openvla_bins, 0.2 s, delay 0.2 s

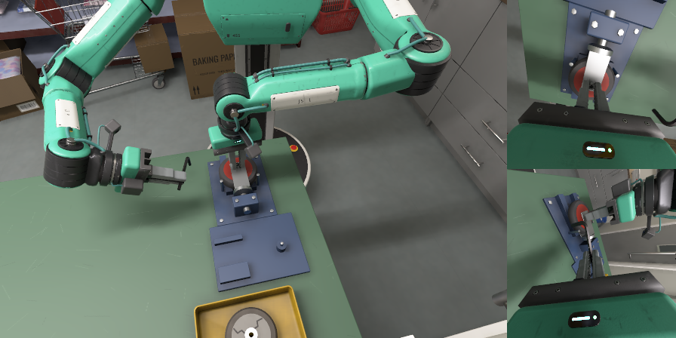R -161 19 657, 85 15 50, 50 -49 -71, 5. L -40 -15 752, 1 59 80, -96 23 -16, 11. Base. Camera 673, 1 -60 -80

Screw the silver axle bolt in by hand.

128 128 128 128 128 128 0 128 128 128 128 177 193 0 128 128 128
